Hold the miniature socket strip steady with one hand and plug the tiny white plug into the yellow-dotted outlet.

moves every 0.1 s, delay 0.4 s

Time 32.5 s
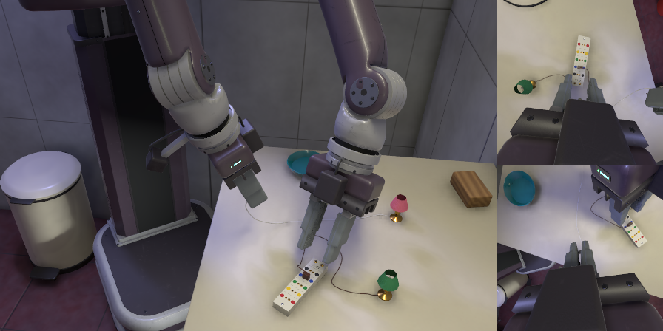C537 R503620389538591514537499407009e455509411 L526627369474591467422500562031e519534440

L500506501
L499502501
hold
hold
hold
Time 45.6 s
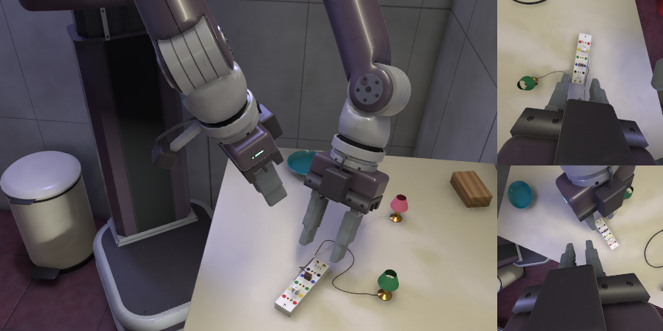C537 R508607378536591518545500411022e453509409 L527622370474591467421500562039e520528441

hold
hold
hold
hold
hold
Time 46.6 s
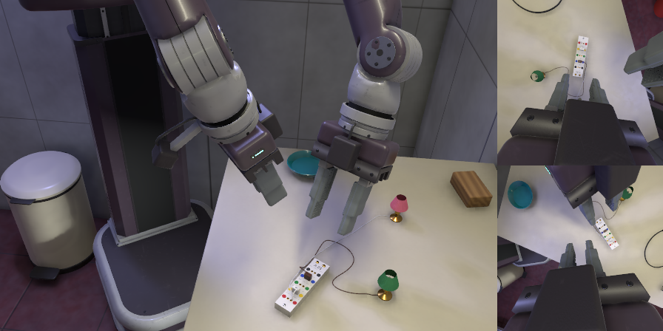C537 R508607378536591518545500411022e453509409 L529615372474591467422500562039e521521442

hold
hold
hold
hold
hold
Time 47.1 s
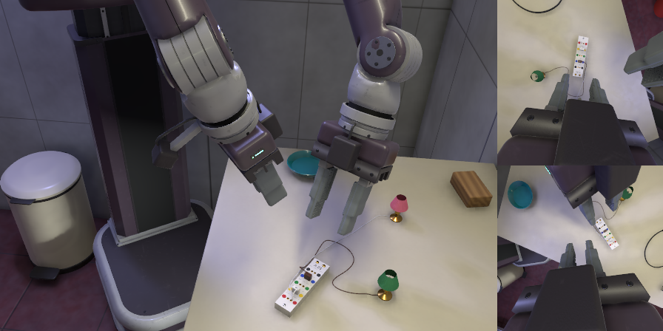C537 R508607378536591518545500411022e453509409 L529615372474591467422500562039e521521442

done
